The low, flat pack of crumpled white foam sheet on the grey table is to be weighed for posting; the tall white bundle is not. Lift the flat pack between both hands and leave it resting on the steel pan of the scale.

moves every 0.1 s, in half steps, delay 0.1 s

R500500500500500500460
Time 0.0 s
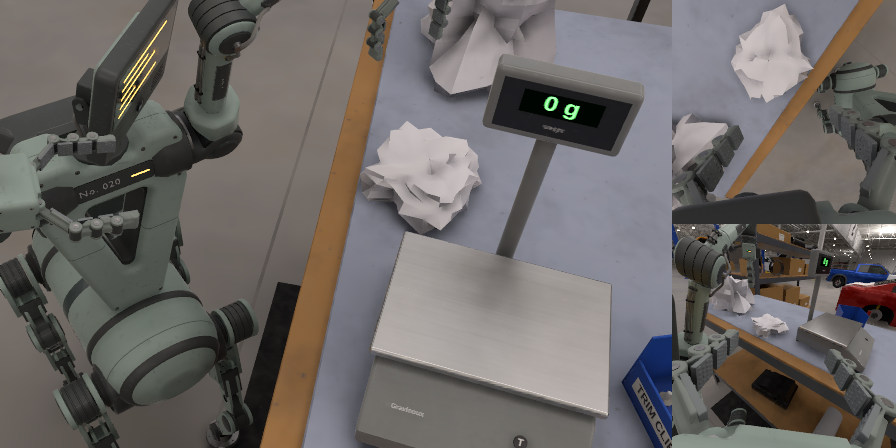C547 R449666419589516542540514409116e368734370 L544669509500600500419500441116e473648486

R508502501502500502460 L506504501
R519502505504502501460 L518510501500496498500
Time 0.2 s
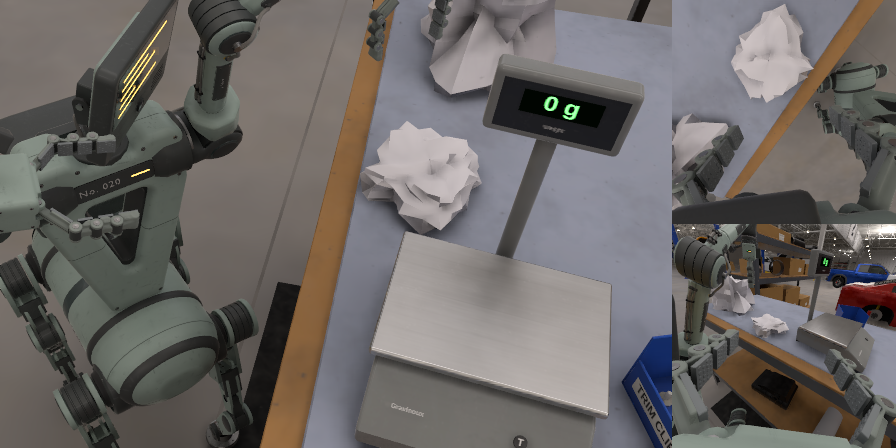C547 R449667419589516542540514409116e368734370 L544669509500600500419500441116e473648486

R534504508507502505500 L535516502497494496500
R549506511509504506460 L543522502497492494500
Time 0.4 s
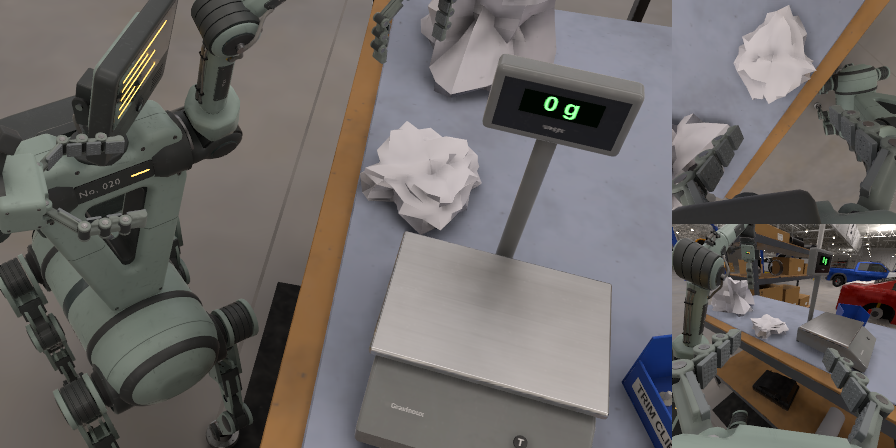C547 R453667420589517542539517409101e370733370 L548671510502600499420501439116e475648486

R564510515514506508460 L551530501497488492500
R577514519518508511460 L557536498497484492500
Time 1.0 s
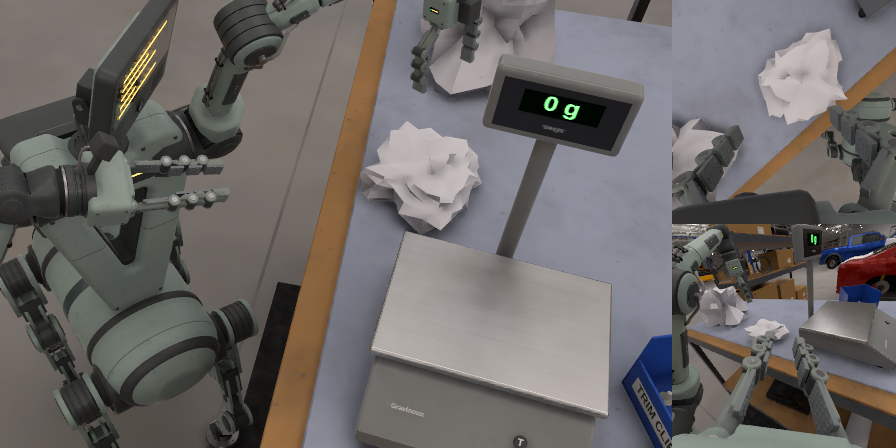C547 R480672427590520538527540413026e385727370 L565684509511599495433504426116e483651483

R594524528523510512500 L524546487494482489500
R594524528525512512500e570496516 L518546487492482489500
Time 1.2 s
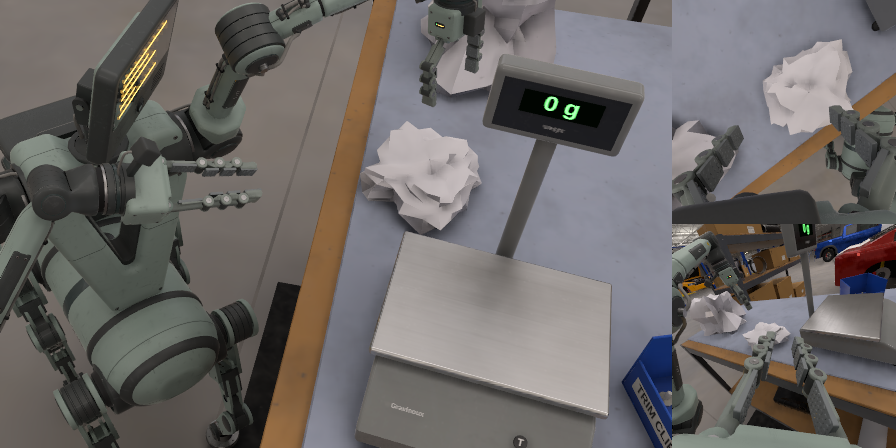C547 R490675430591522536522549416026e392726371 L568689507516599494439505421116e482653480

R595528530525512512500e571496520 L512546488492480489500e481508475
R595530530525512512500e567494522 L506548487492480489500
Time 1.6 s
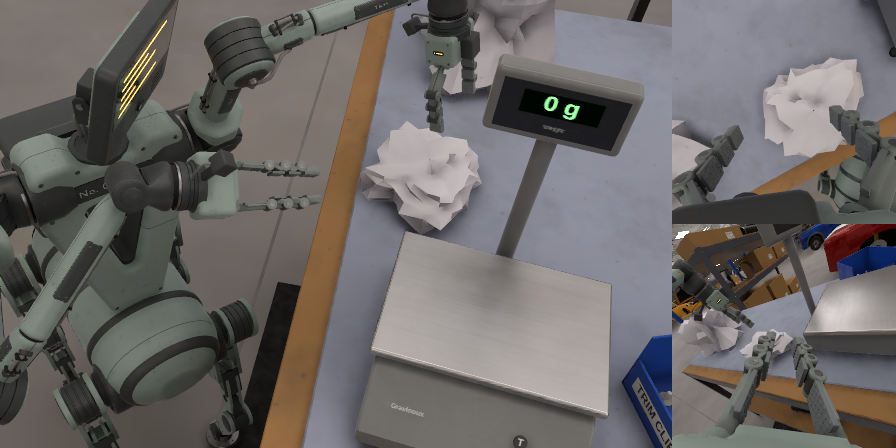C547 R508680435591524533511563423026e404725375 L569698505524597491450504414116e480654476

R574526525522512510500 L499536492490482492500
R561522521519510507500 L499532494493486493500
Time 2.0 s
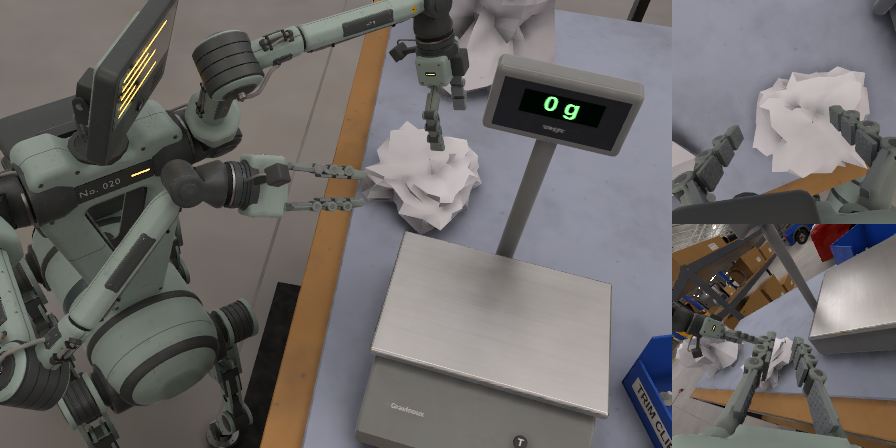C547 R523685441592526530501575434026e416725381 L569706503531594488461501408116e476657471

R519508507507504503500 L500510500
R507504503 L500504500500498500500
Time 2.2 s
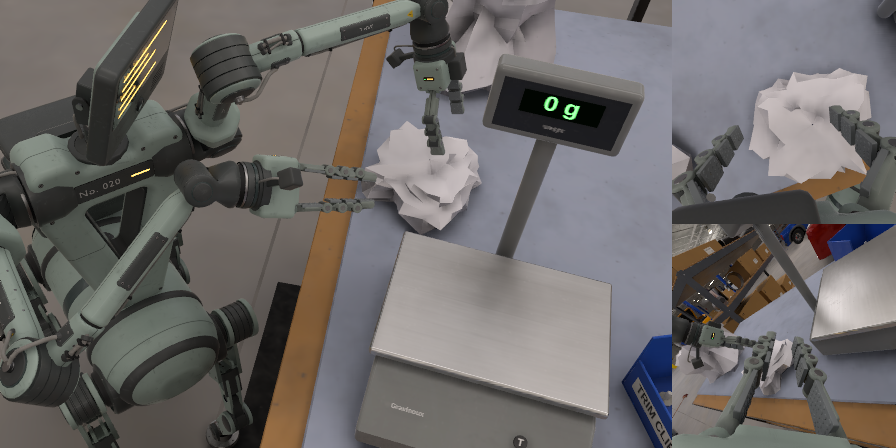C547 R527687442592526529498577437026e419725382 L569708503532594487463500407116e475657470

hold
R500500500
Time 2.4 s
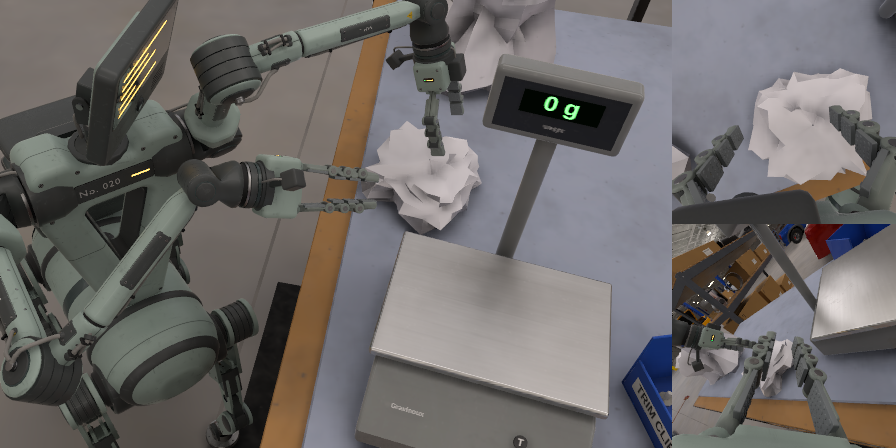C547 R527687442592526529498578437026e420725383 L569708503532594487464500407116e475658469

hold
L498500498500504500500
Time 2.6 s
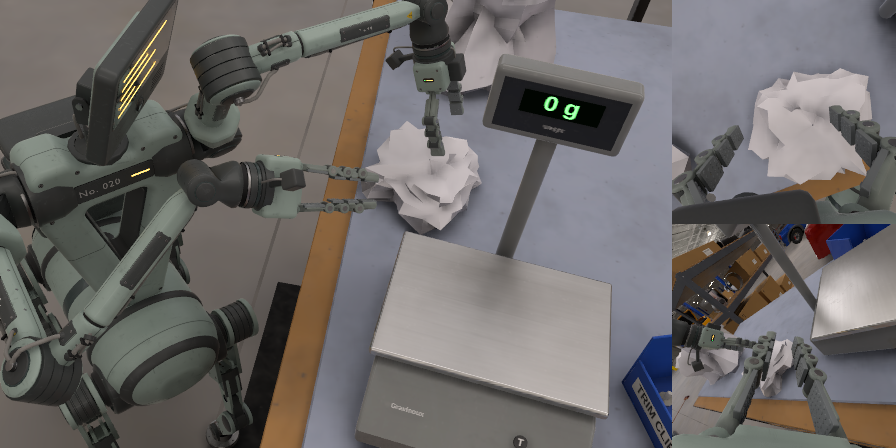C547 R527687442592526529498578437026e420725383 L569708503532594487464500407116e475658469

L493500495500508500500
R500500500 L490500492500512500500e488492510
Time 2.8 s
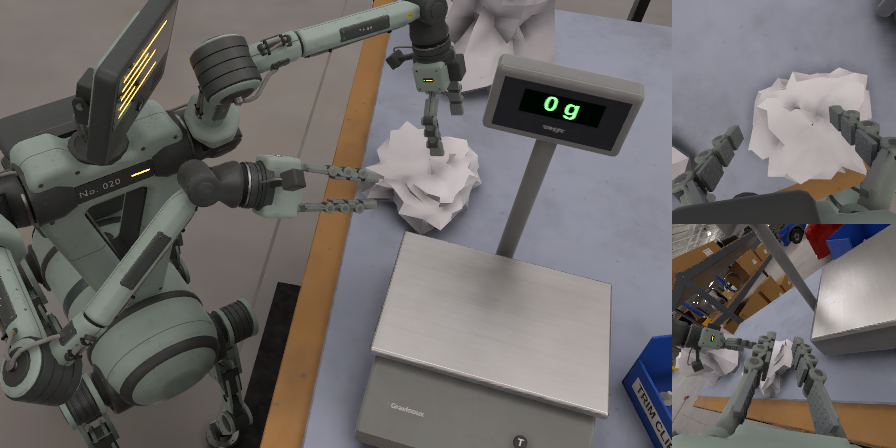C547 R527687442592526529498578437026e420725383 L568708503532594487461500408116e475657469

R502502500 L486500488500516500500
L484498489500520500500
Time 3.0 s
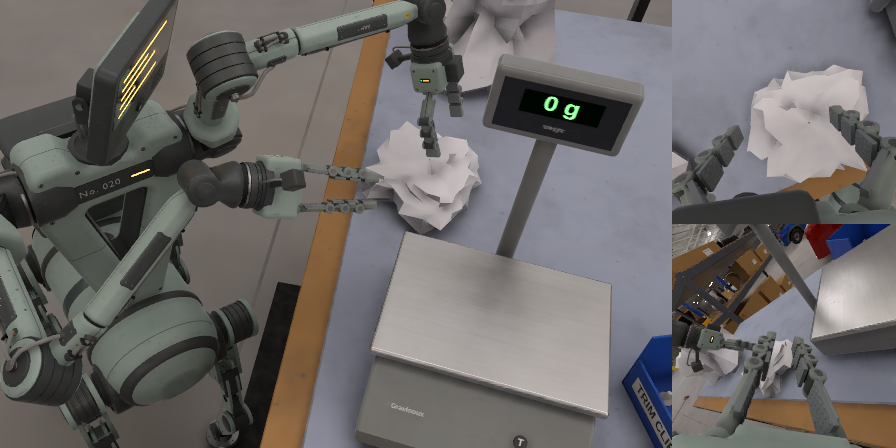C547 R527687442592526529498578437026e420725383 L567708501531594485456500410116e473656471

R502502502 L483500487500524500500
R502502502502502500500 L483500487498524500500
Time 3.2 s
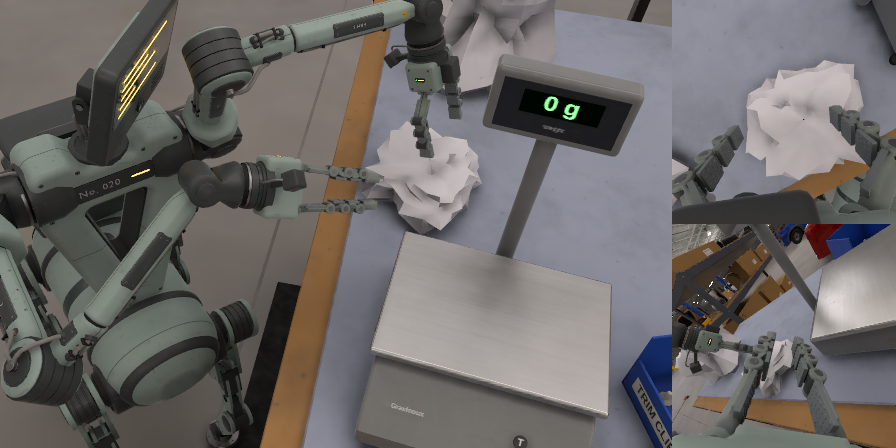C547 R527687442592526529498578437026e420725383 L566708500530594483450500413116e472656471

R502502502 L481502487498524498500
R502502502500500502500 L486508488500518498500
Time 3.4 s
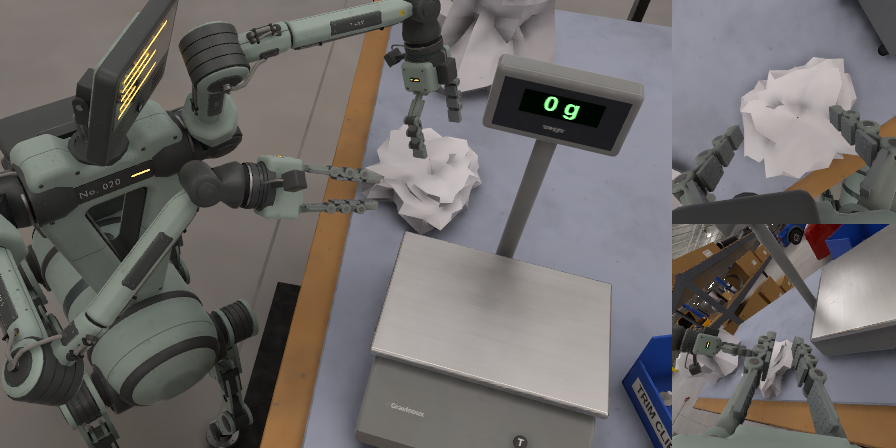C547 R528688442592526528497578438026e420725383 L563708499529593479440500420116e470654473

R504502501500500502500 L490518492500510500500
R506504501502502502500 L495530497e498498500
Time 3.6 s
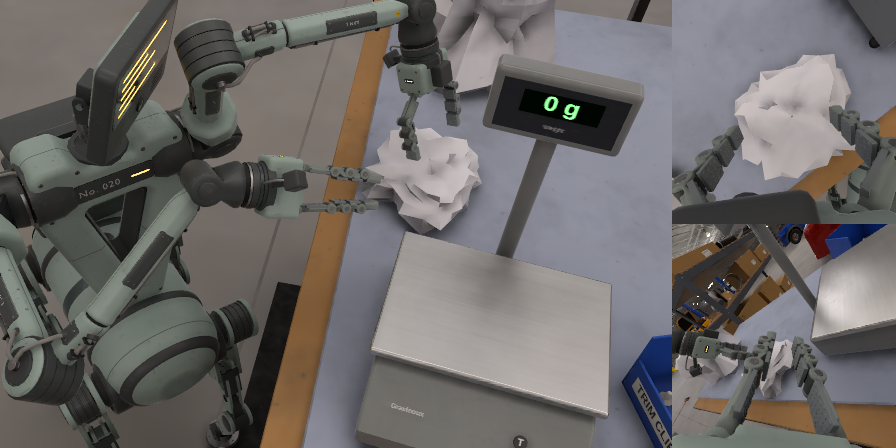C547 R528688442592527529497578438026e420725383 L562709498528593478437500422116e469654473

R507506503 L498538500
R507504503502502502500 L500538500500500500500
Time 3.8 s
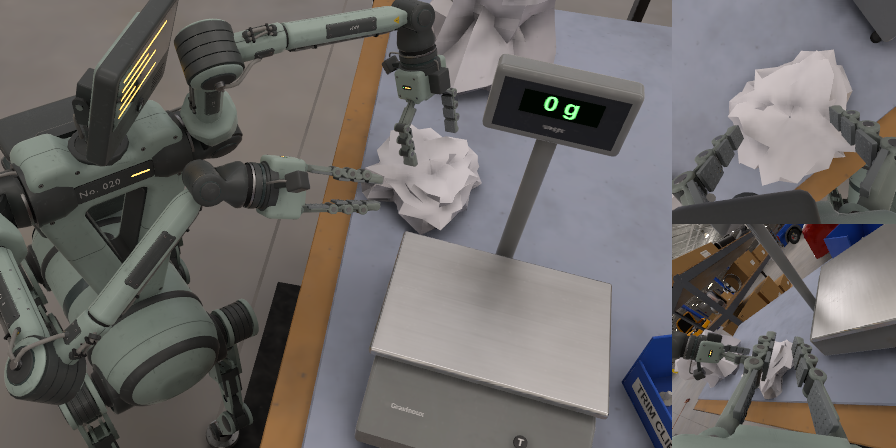C547 R529688443592527528496579439026e421725383 L562714498528593477436500423116e469654473

R507504503504502501500 L500538498
R511506504504502501500 L497536494498506502500
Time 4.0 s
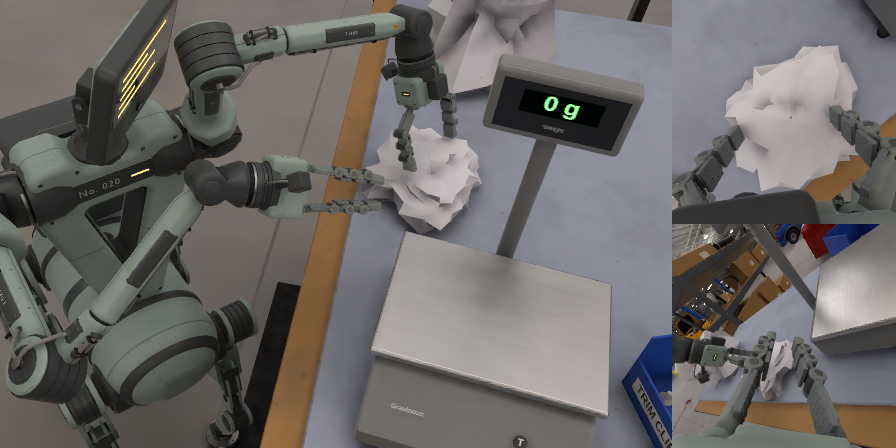C547 R529688443592527528495580440026e422725384 L562716498529593478436502423116e469655472

R515510503504502501500 L497534494499514504500
R517510505505502503500 L499528494501524504500
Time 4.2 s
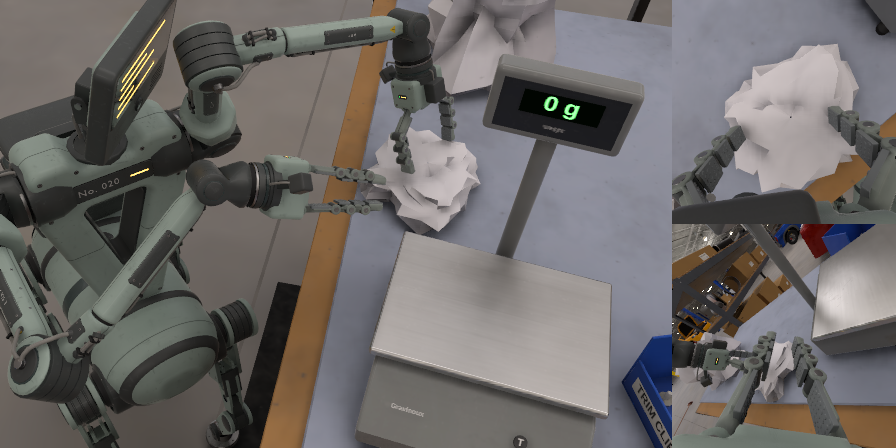C547 R530689443592527528494580441026e422726384 L561717497528593476434501425116e469655472

R517510505507504503500 L498522490500528502500e510488523
R519510507507504503500 L496516491500530502500e506488523
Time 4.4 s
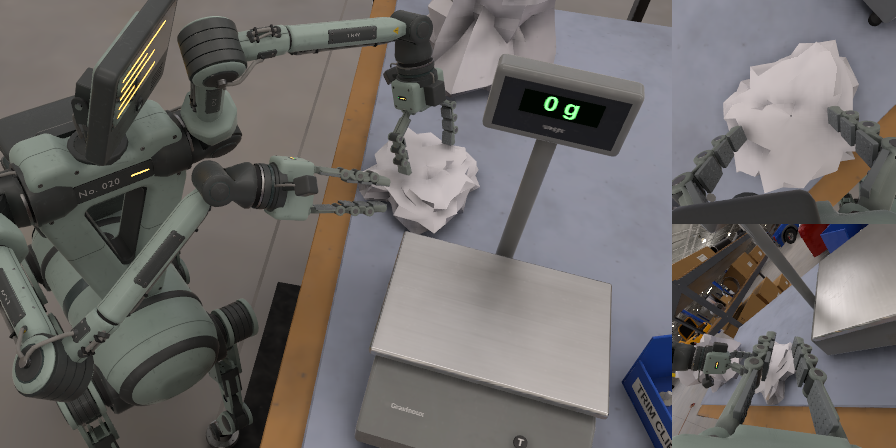C547 R532690444592527527492582443026e424726385 L561719496525593473426500433116e470653475

R520510509507504505500 L494514491500532502500e510490523
R520510509509504504500 L496512491500532502500e510490521
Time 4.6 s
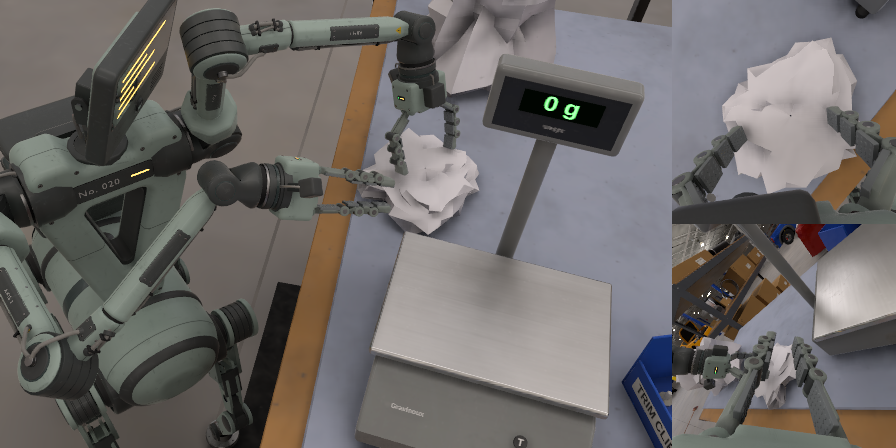C547 R534691445592528527491583445026e424726386 L560719496522593471420500440116e471652476

R519508507509504503500 L494512491500530502500e510490521
R519510507507504503500 L494512491500530500500e510490521
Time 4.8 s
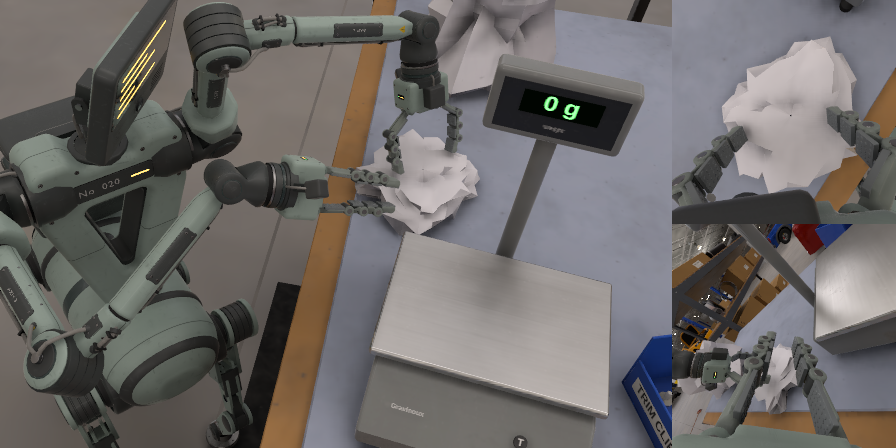C547 R536692446592528526489585449026e427727388 L560719495517593469412500452116e472651480

R519510507507504503500 L494512491500530500500e510490521
R519508507509504503500 L495510493500530500500
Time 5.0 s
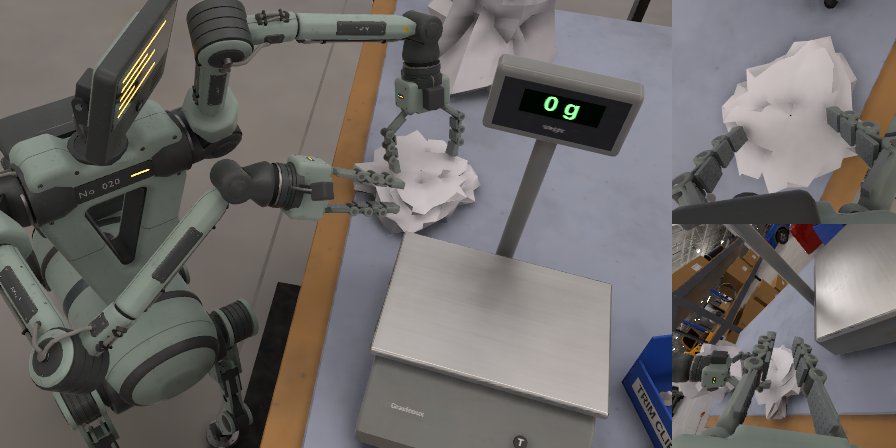C547 R538693446592528525487586451026e428727389 L559719494514593467408500462116e473649482

R518508507509504504500 L495510493500530500500
R518508507507504505500 L496510491500530502500
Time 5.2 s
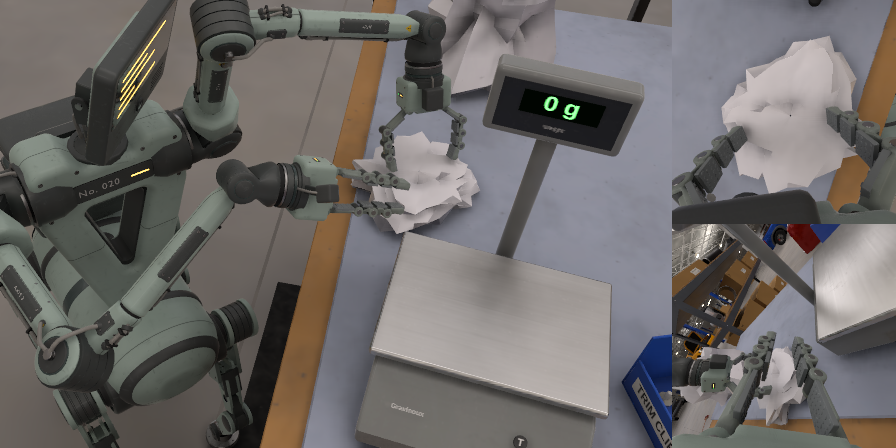C547 R540694447592529525486587453026e429727389 L558719493511593466405500470116e473649483

R517506505507504503500 L494512491500530502500
R517506505507504503500 L494510491500530500500e516506497
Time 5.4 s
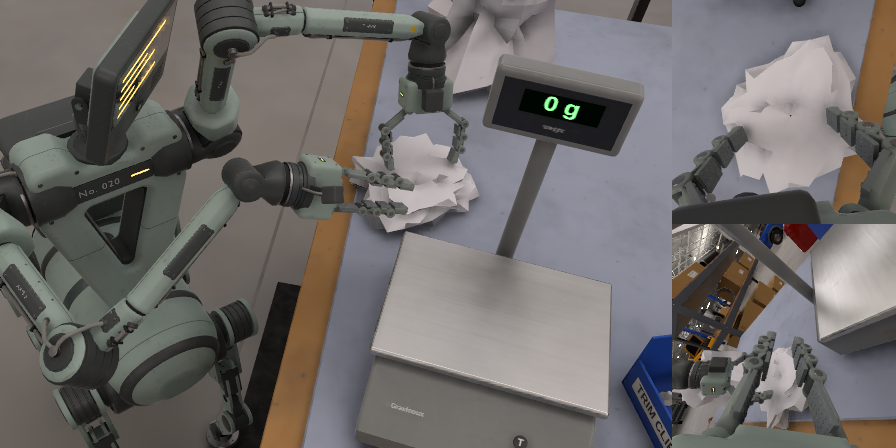C547 R542695448592530524483588456026e431727391 L558719492506593465401500484116e475648486

R515508505507504503500 L494510491500530500500e517508491
R515508505507504503500 L494512491500528500500
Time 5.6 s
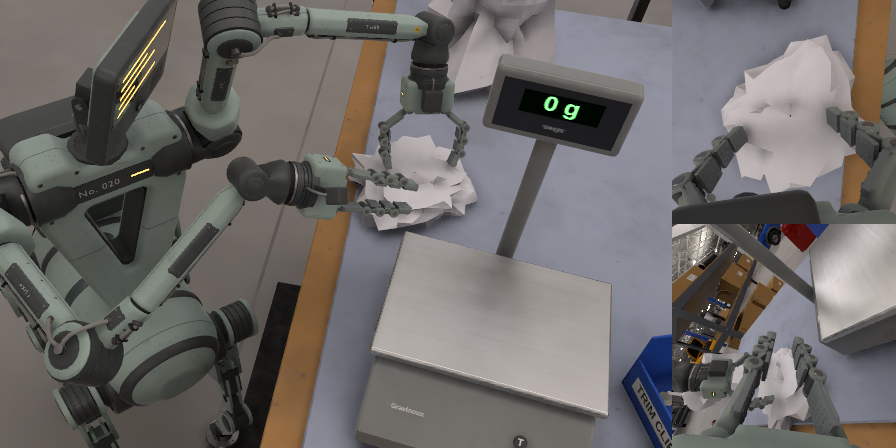C547 R543695448592530524482589459026e432727392 L557719491502594465400500495116e476649484

R513506506507504503500 L495512493498526500500
R511504504504504501500 L495512497500520500500
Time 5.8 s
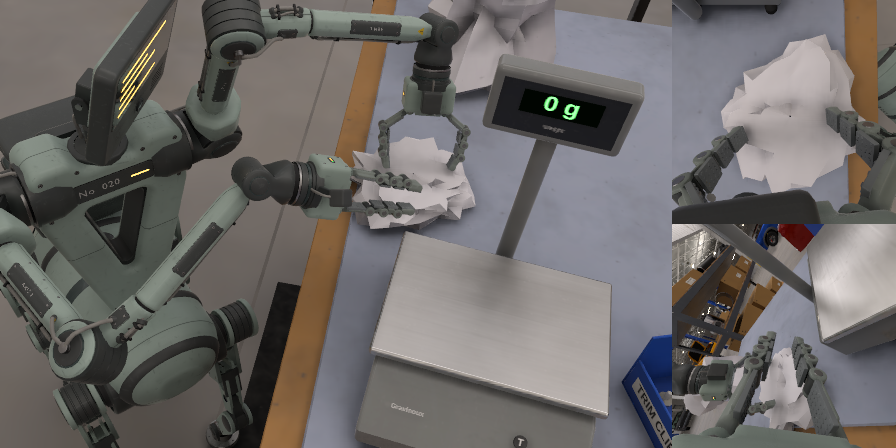C547 R544696449592530523480590461026e433727393 L556719490500593464400501502116e477649485

R511504502504502501500 L497512496500514502500
L499512496500510500500
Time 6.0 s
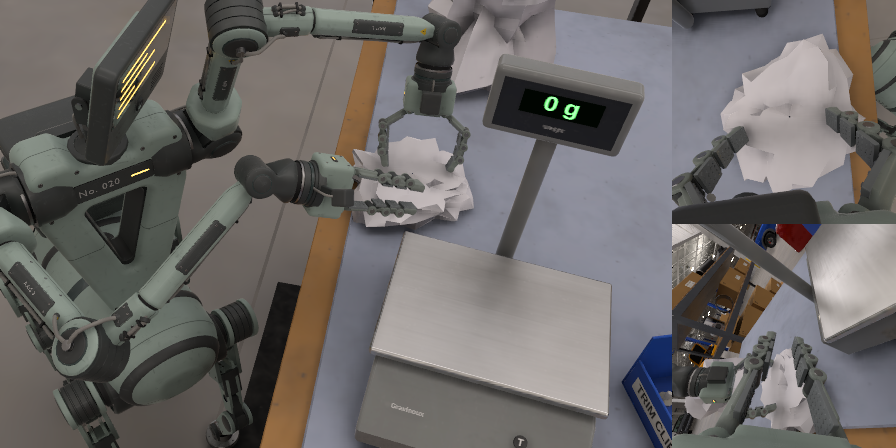C547 R545696449593530522480590463026e434727393 L556719490497594465400500508116e478649486

hold
hold
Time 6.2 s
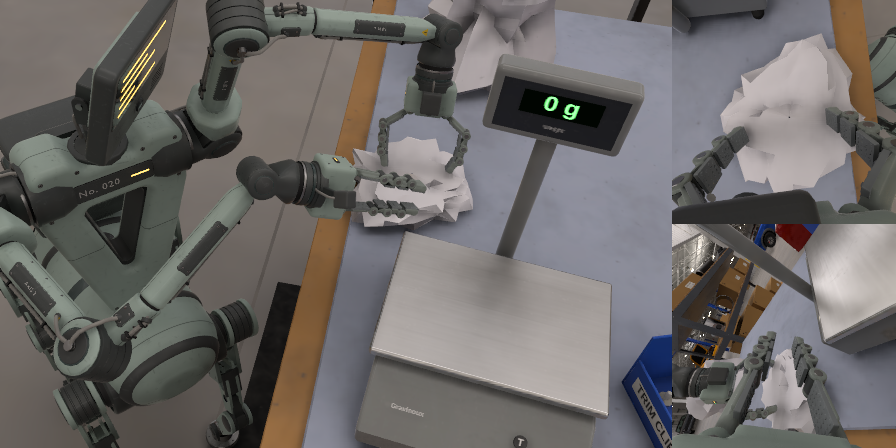C547 R546696449593530523479591464026e434728394 L556719490496593465401500511116e478649486

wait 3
R504502499
hold
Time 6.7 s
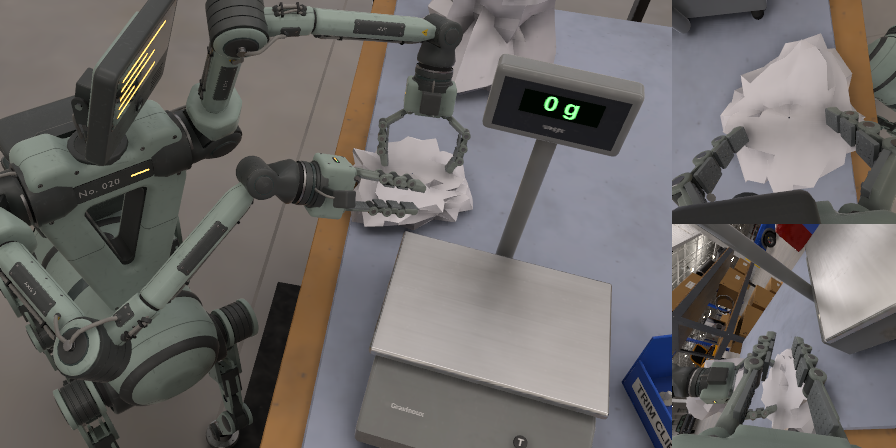C547 R546696449593530523479591463026e434728394 L556719490496593465401500511116e478649486

hold
L502510498
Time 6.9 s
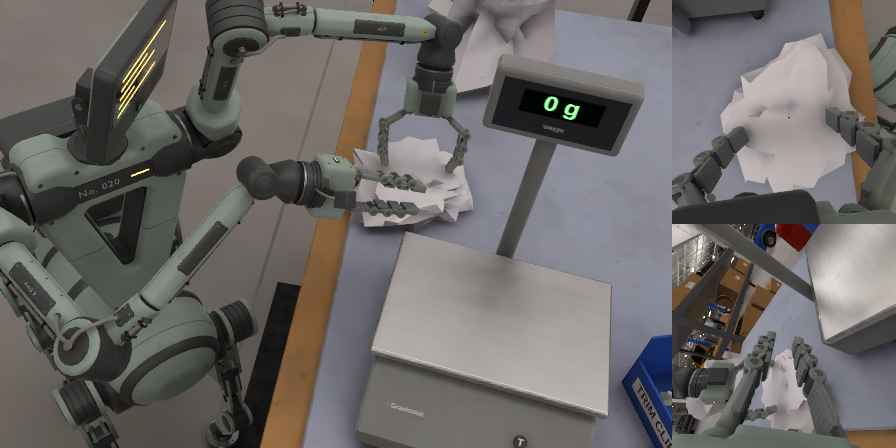C547 R546696449593530523479591463026e434728394 L556719490496593465401500511116e478649486

R506504501502502502500 L500500500
R508506501 L500490502498500500500
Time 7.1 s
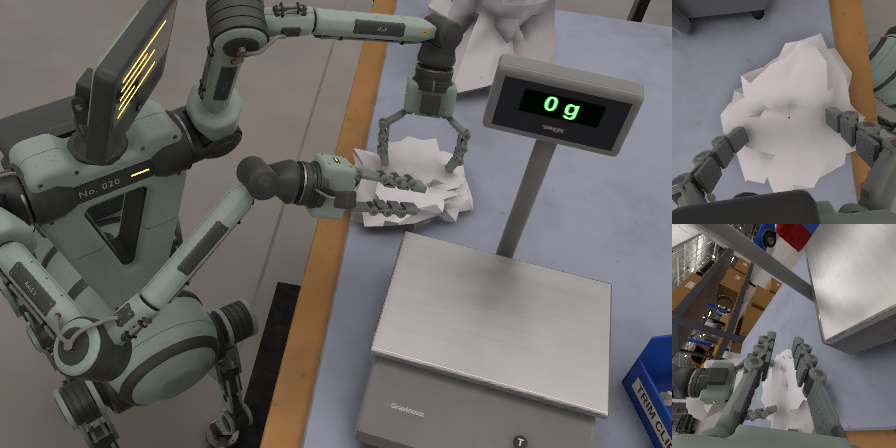C547 R546696449593531523479591464026e434728394 L556719490496593465401500511115e478649486

R509506503502502502500 L501482504496494503500e501502496
R507504503504502501500 L499476508492486503490e506506487
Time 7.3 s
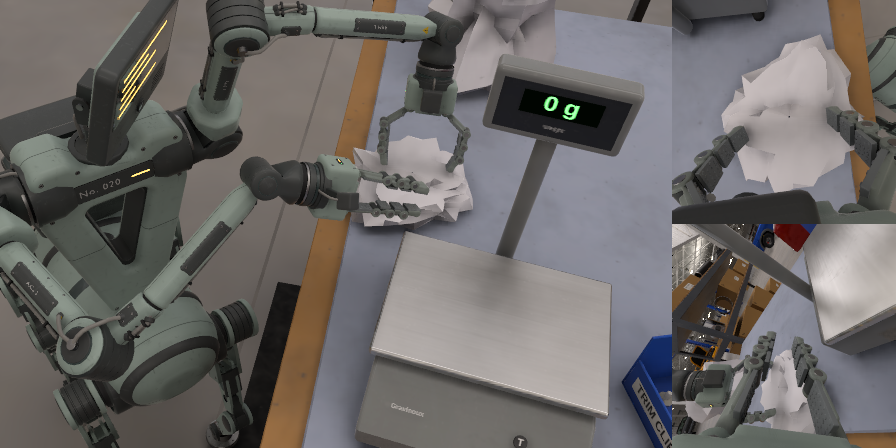C547 R547697450592531522478591465026e435728395 L556717490496593463400499509115e478649486

R506506501504502501500 L500476510491478504460
R506506501504502501500 L500478512489474506500
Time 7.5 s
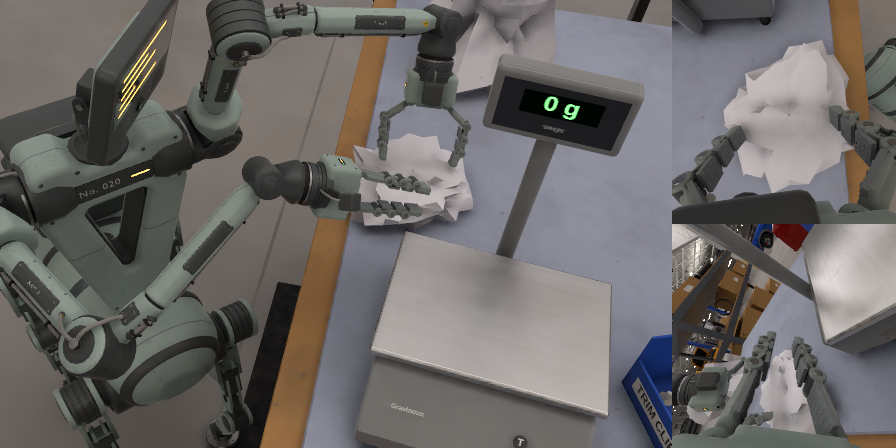C547 R548697450592531522477591467026e435728395 L556715491497592461400499503116e478649485

L499486508491482506500
hold
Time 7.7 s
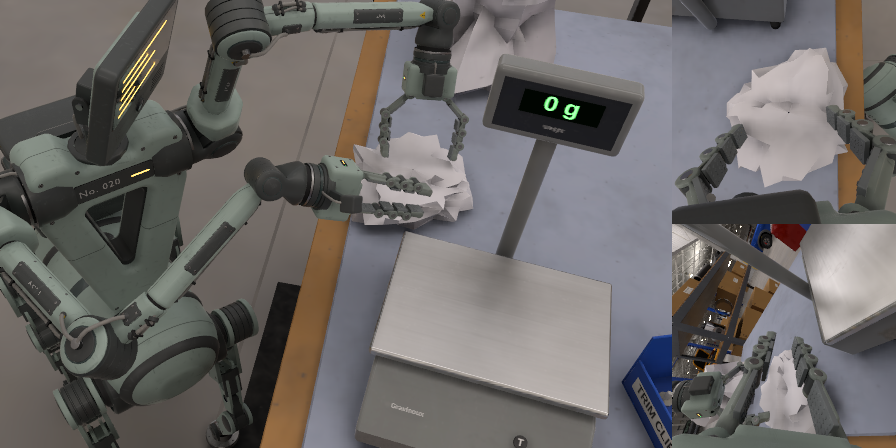C547 R548698450592531522477592468026e436728395 L556712492499590456400496493099e478649486

L502502500500500500460
L500506500500500500460
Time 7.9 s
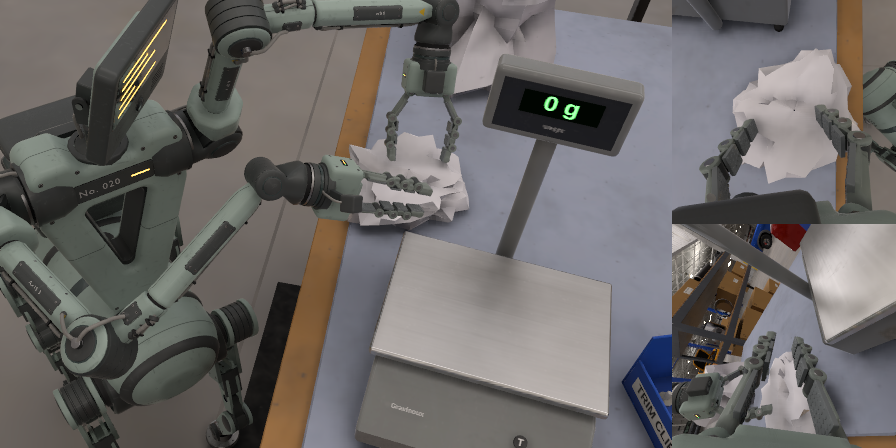C547 R548698450593531522477592468026e436728395 L556712492500590456400496493080e478649486

L500506500500500502460
L502502500500500500465
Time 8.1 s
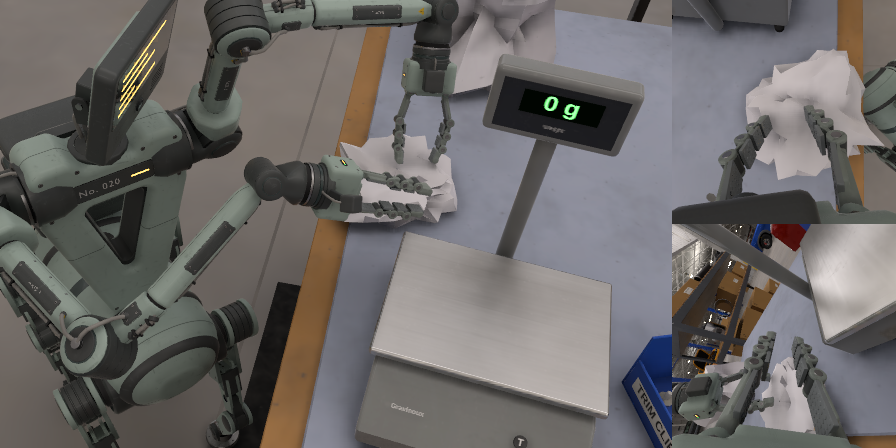C547 R548698450593531522477592468026e436728395 L556711493500590456400497493044e478648486

L502504498
hold
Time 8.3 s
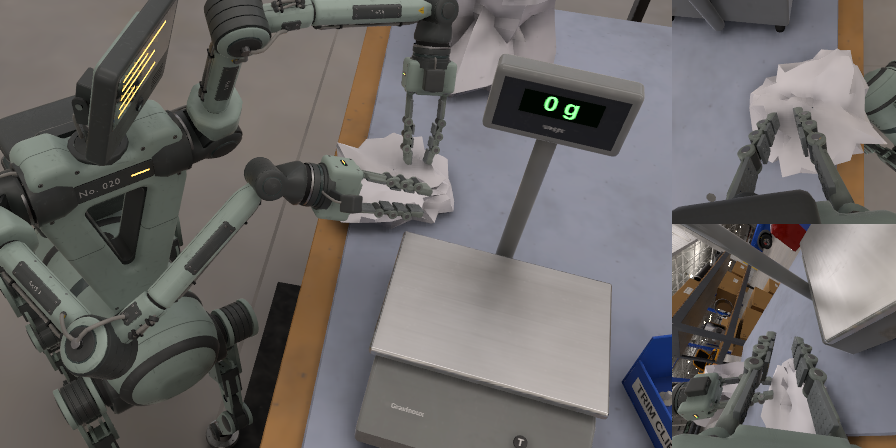C547 R548698450592531522477592468026e436728395 L556711493501590456400497492025e478649486

hold
hold
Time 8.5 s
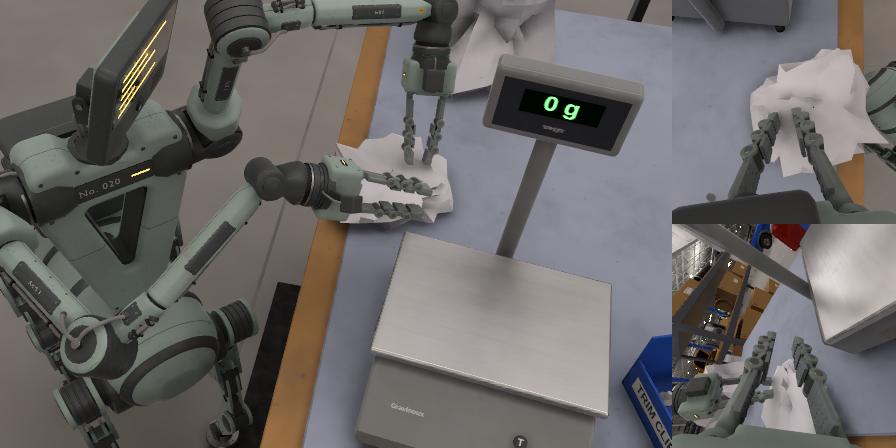C547 R548698450592531522477592468026e436728395 L556711493501590456400497492025e478649486

R498502500502500502500 L499496504500500502500
R496504501504502501500 L497488509498498502500
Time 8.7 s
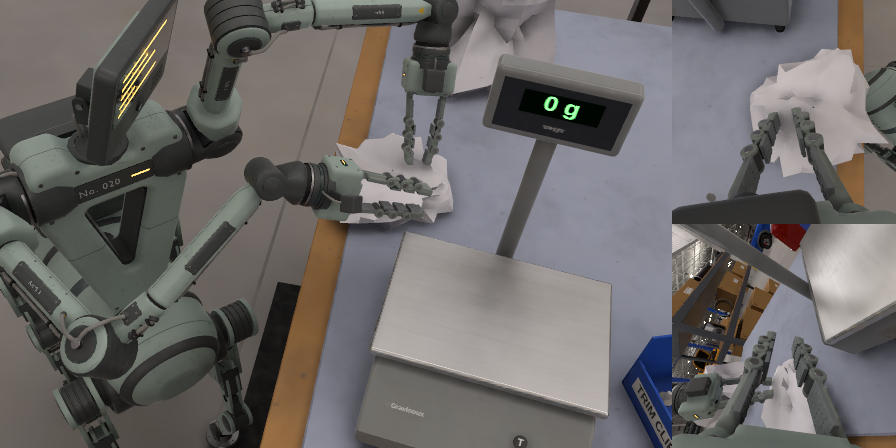C547 R548698450592531522477592468026e436728395 L556711493500590456400497493026e478649486

R496504501 L496484511495492505500
R494504501502502502500 L496484513493484507500
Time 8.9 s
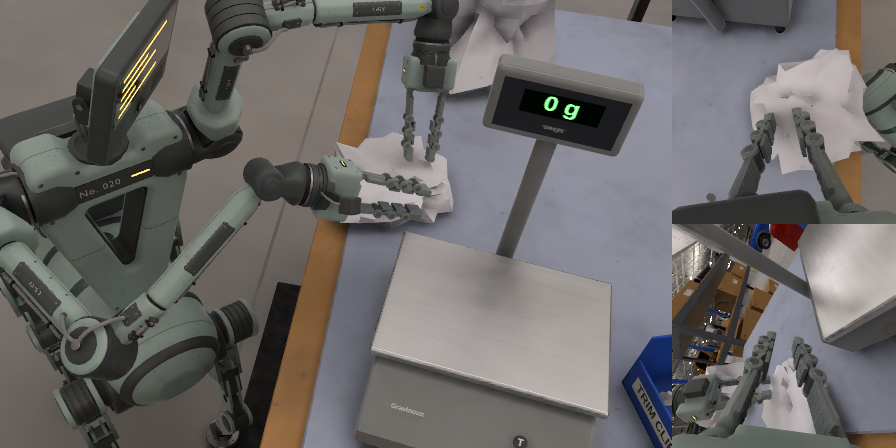C547 R548699450593531522476592470026e436729395 L555709494500589454401495490026e478648487

R494504499504502501500 L497486517490478510500
R496504499504502501500 L495486519486474513500
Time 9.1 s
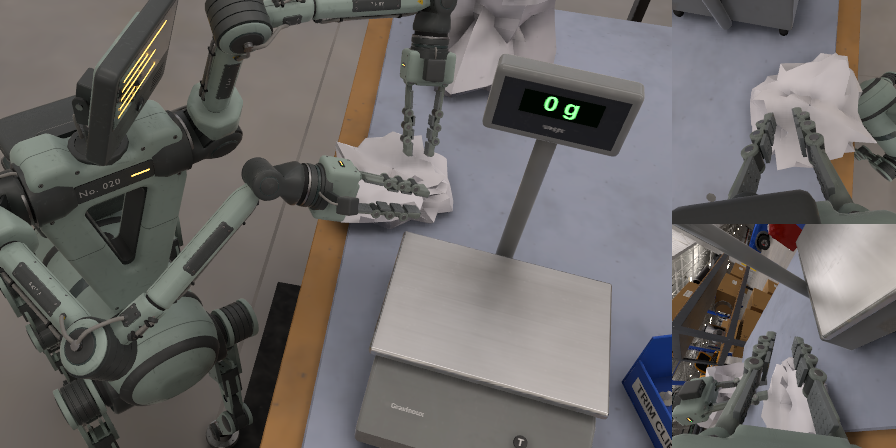C547 R547699450593531521475593472026e435729395 L555708496501587451402490482026e478648489

R496506501505502503500 L494486523484472513500
R496506501505502503500 L492486526482472515500e503490528
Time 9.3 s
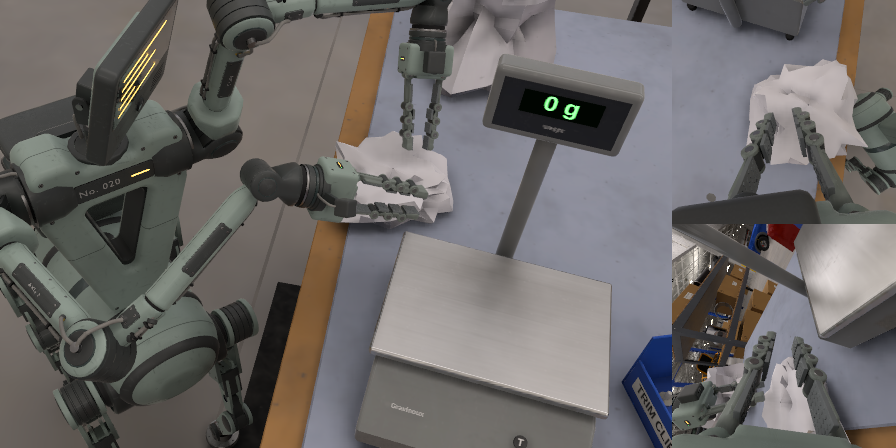C547 R547699450593532521475593473026e435730395 L555706498502585447404486475026e479647490

R494506501504502501500 L491488528483472517500e506490531
R496506499504502501500 L492490532483472517500e507492529
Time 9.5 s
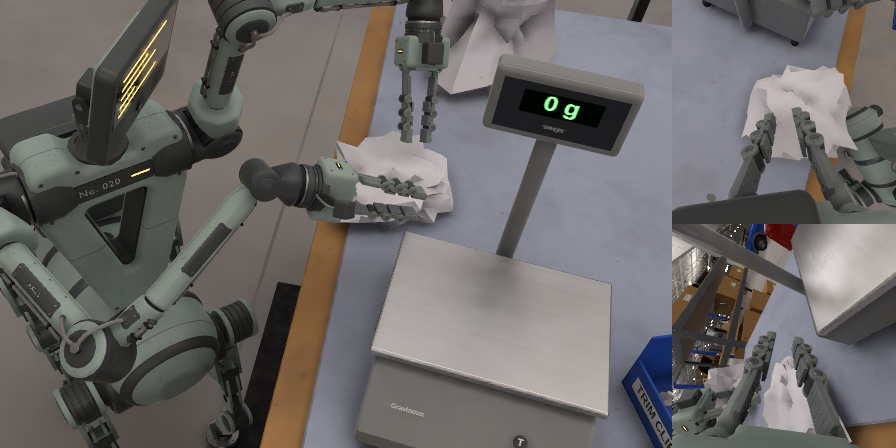C547 R546700450592532521473593475026e435730395 L554705501503581442409478466026e479646492

R496506499504502501500 L492490532483472517500e509494529
R496504501504502501500 L492492532483474519500e509494529
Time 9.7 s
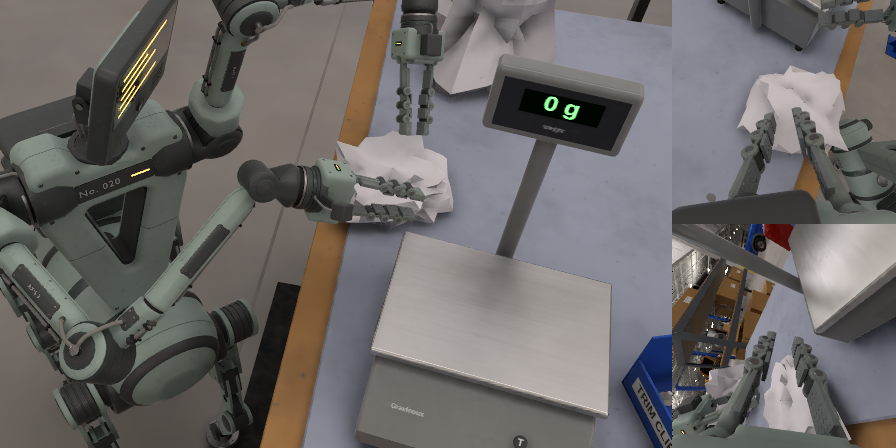C547 R546701450592532521473593477026e435731395 L553704504504577437415470458026e480645496

R496504501504502501500 L490494534484474521500
R496506501505502503500 L490496536482474522500
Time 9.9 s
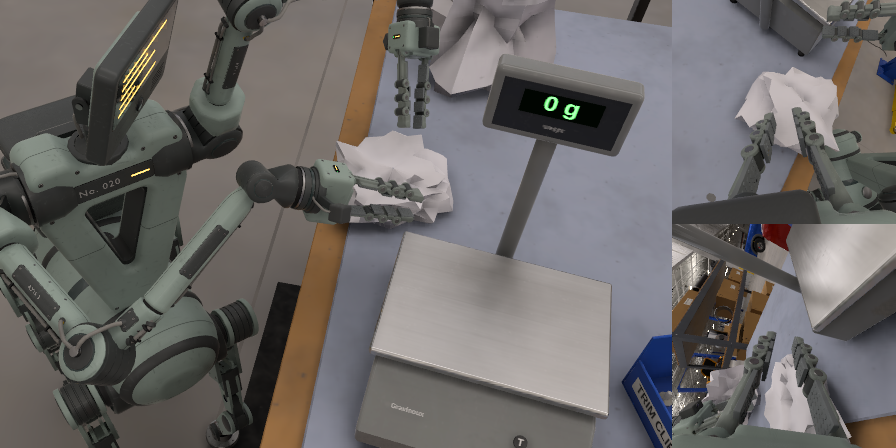C547 R545701450592532521472594479026e435732395 L551703509505572431424458450026e481644500

R496508501505502503500 L490496534482476522500
R496508501504502501500 L490498534482478522500
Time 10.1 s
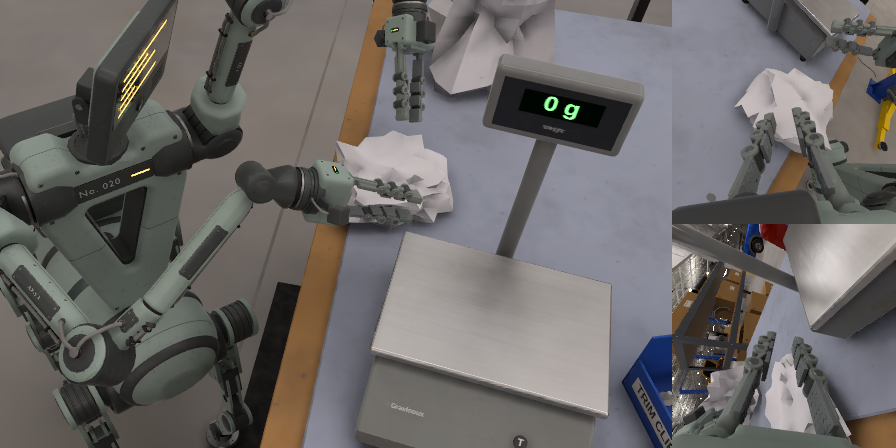C547 R545702450592533521471594481026e435732395 L550702513506568427433448447026e483644504

R498508500504502501500 L492500534482478522500
R498506500504502501500 L492502532482478524500e512500534
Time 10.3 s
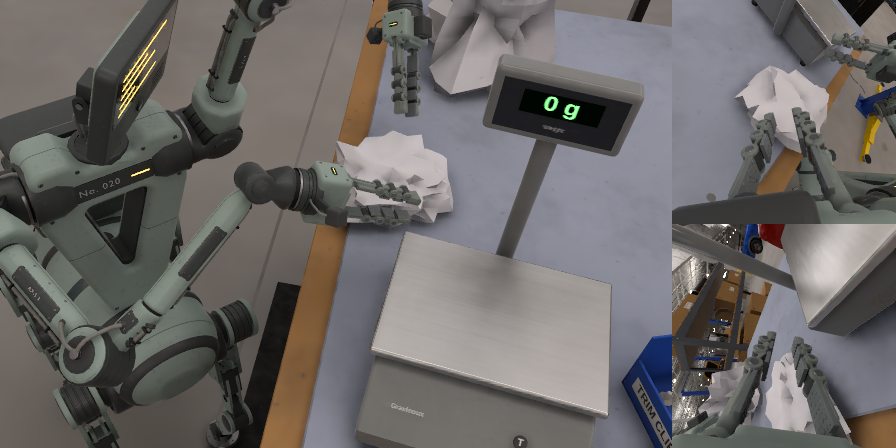C547 R544703450592533520470594483026e434733394 L549702517507563422442439446026e485644507

R498506500504502501500 L491502530482480524500e512500534
R498506498505502503500 L491504530482480524500e516502532
